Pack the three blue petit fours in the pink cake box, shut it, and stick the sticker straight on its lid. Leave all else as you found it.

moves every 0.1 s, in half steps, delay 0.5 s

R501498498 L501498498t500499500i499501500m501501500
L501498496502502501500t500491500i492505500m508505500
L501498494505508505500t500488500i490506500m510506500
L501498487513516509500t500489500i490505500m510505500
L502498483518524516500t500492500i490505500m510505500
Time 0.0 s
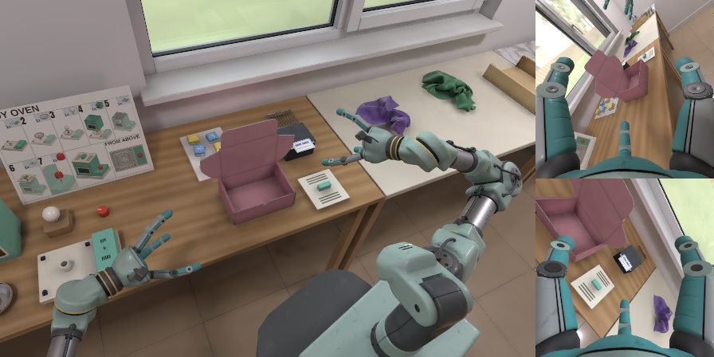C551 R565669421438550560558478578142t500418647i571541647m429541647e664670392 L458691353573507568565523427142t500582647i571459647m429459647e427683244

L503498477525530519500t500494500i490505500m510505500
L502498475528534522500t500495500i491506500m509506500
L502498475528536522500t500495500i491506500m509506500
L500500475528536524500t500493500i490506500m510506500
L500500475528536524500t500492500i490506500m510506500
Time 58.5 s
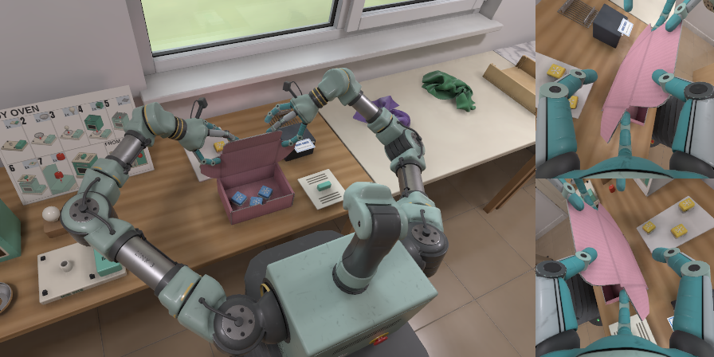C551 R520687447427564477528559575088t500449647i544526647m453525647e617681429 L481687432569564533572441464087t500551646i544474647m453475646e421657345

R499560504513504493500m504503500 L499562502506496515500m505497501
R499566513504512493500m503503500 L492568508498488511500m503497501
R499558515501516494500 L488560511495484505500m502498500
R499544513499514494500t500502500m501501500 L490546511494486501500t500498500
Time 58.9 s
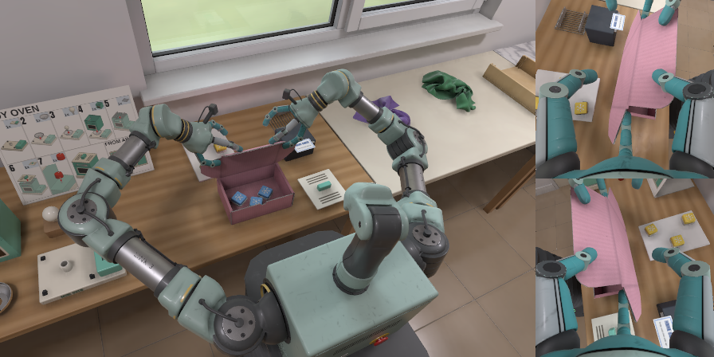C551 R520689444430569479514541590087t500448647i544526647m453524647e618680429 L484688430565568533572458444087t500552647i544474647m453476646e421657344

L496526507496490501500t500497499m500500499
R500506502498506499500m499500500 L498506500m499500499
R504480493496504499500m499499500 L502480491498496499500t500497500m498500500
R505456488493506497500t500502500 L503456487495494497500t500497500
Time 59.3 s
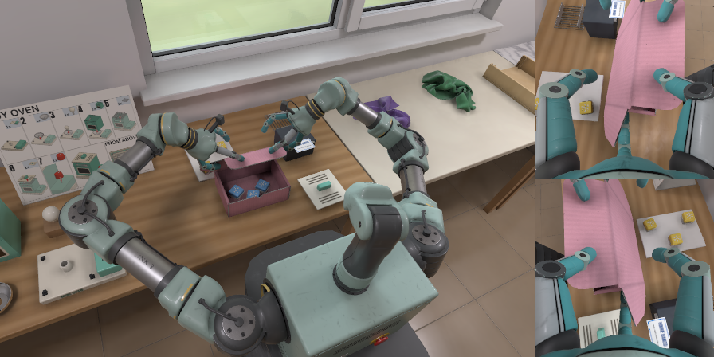C551 R520698445432572485516535592087t500447647i544526647m458527647e619684428 L483698430559572536575466444087t500554647i544474647m458473647e421660344

R504434493491510498500m499499500 L500434492490490494500m498500500
R500424502487514497500m499499500 L498424500488486493500m499501500
R495428514487516499500t500499500 L495428512488484493500
R494442516487514499500m499500500 L494442518490486494500t500501500
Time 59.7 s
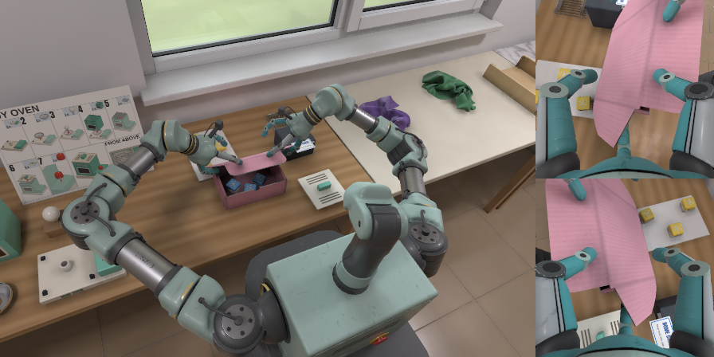C551 R519702446433573488522536591086t500448647i544526647m457527647e619685428 L482702432557573537578465449086t500552646i544474647m458473646e421660345

R495462514 L495462514t500502500
hold
L500490500
R500494498
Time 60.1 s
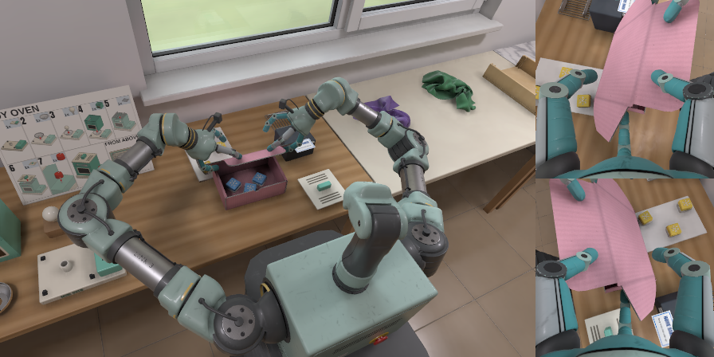C551 R520693446433573487527540588085t500450647i544526647m456526647e618679429 L482693431558573537580460455085t500550646i544474647m456474647e421655344

hold
hold
R503486497502500500500 L492492492e499494496
R508474498e494490501 L483486481
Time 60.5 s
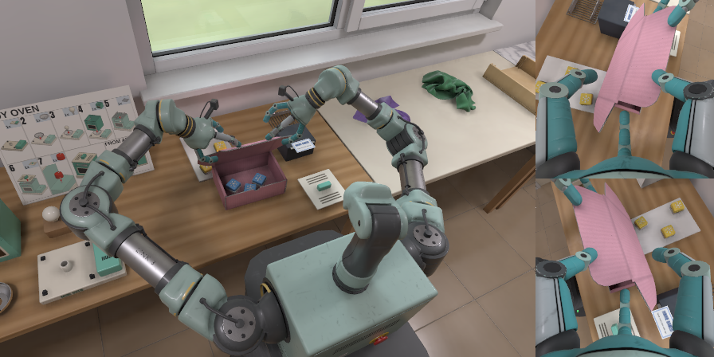C551 R519687449433573487532544584086t500449647i544526647m456526647e616676430 L481687433557573537581457461086t500551646i544474647m456474647e423653346

R512462497504500499500e496484501 L472478461501502504500
R513458495504500499500 L467474440502506510500
R513456493506500499500 L471476414505512519500
R512456491 L479484396507520529500
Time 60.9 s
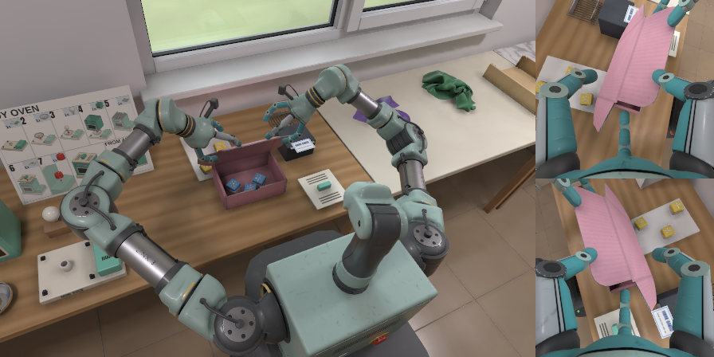C551 R519687449433573487532544584086t500449647i544526647m456526647e616675430 L481687433557573537581457461086t500551646i544474647m456474647e423653346

R509458487506500499500 L494496388507524537500
R508460484 L508508393508526541500
R506460480503500497500 L524522410508528543500
R503462479503500497500 L537536430508528543500
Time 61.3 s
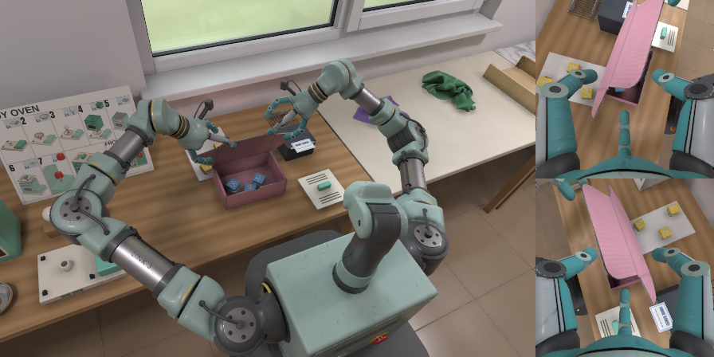C551 R521681448433573489532542585086t500449647i544526647m456526647e616672430 L476684426555575537582460458086t500551646i544474647m456474647e420650339

R498464476504498499500 L546546444508528541500
R494468473506498499500 L553552455508528541500
R487472470 L558554468508528541500e533466544
R480478470506500499500 L566558482508528541500
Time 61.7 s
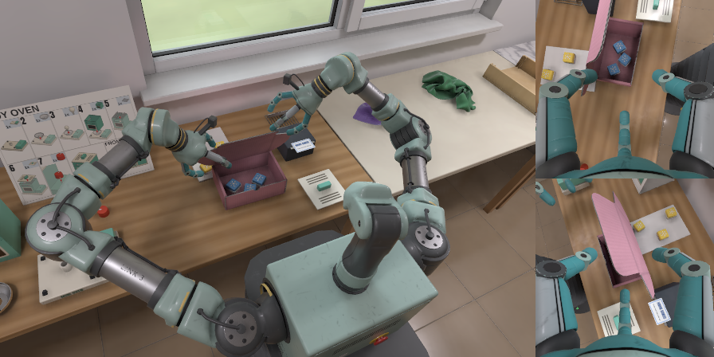C551 R522675447434574491532540586086t500449647i544526647m456526647e617668430 L476685409543584534582480446086t500551646i544474647m456474647e417645329

R475484471 L577564511508528541500
R471490472504500499500 L587568537507526539500
R469494474504500499500 L594574560509526539500
R467496475 L597576569509526539500
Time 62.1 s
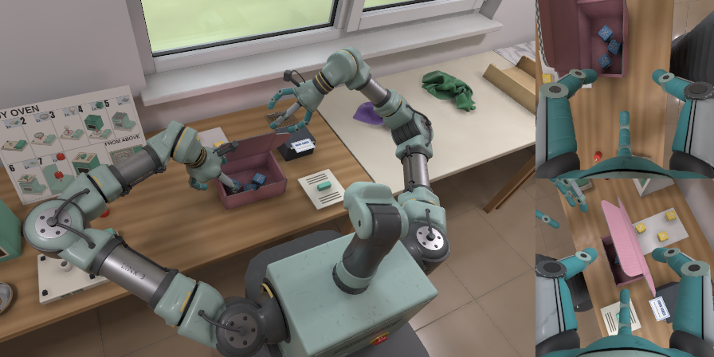C551 R521670443435575492532537587086t500449647i544526647m456526647e616664430 L483693402528590532575501433086t500551646i544474647m456474647e419641331

R465496473504498499500 L594576574509524537500
R465496473 L585578570508522533500
R463498474504500499500 L565580565506518525500
R463500476 L544584555506514517500
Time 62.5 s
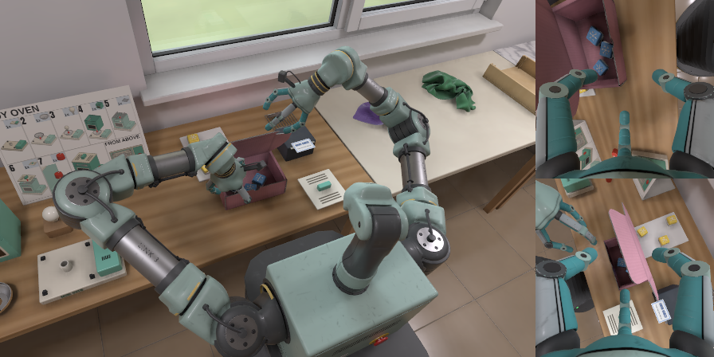C551 R517668439435576494533535588086t500449647i544526647m456526647e612663430 L495704406512594533562519424086t500551646i544474647m456474647e431636348

R461502476502500500500 L522584542505508511500
R460502477 L509578529
R462504478 L500562518
R465502482 L498544509
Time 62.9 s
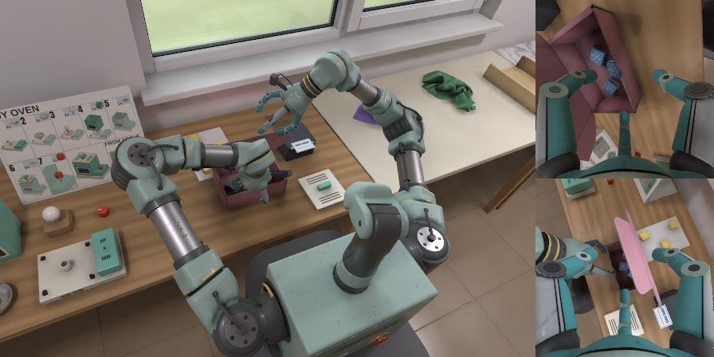C551 R511668435435576495532533589086t500449647i544526647m456526647e607662431 L508716418499593536547532418086t500551646i544474647m456474647e450637367

R474502486 L499526502
R483500490 L498514500
hold
L500500498
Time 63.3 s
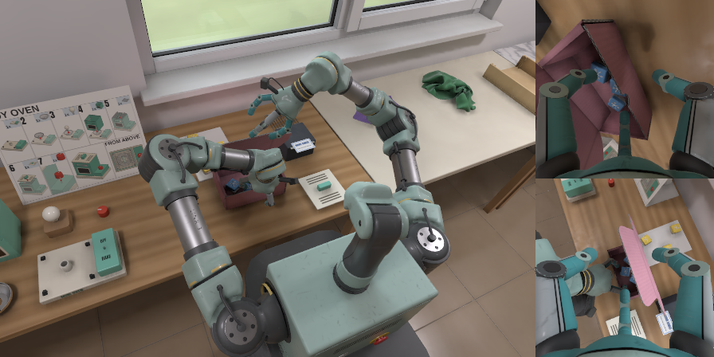C551 R505669432436576495532533589086t500449647i544526647m456526647e602661431 L511729424495593537543535417086t500551646i544474647m456474647e456644374

hold
hold
hold
hold
